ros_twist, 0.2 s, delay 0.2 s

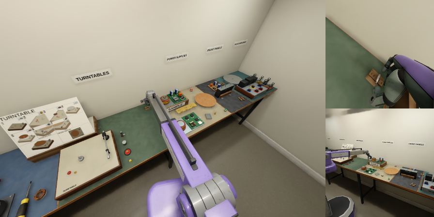R 862 175 38, -12 -4 -99, 94 31 -13, 22, tips 16 19 106, 16 76 105, 7 36 87, -8 32 78, -18 32 70. Base. Camera 36 158 836, 69 -12 -72, -17 -99 0

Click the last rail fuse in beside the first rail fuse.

twist: {linear: {x: 0.014, y: -0.006, z: -0.057}, angular: {x: -0.01, y: -0.03, z: 0.04}}
gripper: {position: 0.022}
thumb: {thumb_x: 0.000, thumb_y: 0.000, thumb_z: 0.000}
index: {index_x: 0.000, index_y: 0.000, index_z: 0.000}
middle: {middle_x: 0.000, middle_y: 0.000, middle_z: 0.000}
ring: {ring_x: 0.000, ring_y: 0.000, ring_z: 0.000}
little: {little_x: 0.000, little_y: 0.000, little_z: 0.000}
cmd_vel: {linear: {x: 0.000, y: 0.000}, angular: {z: 0.00}}
